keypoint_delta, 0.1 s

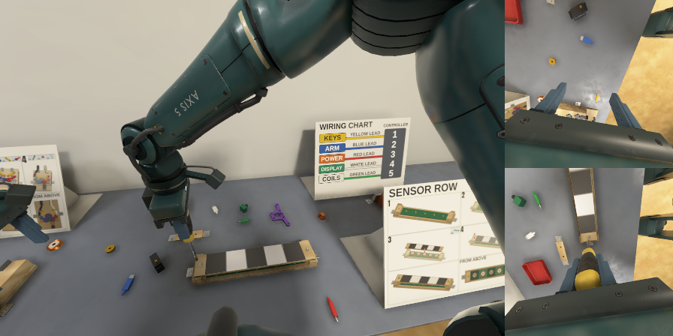R -148 313 231, -1 100 1, 24 1 -97, 29. L -423 307 155, 0 100 0, 14 0 -99, 80. Base. Head -8 34. Camera 519, 0 56 83, 100 0 0

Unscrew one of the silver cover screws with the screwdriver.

R505509502509501471487501526 L500500500 E500500
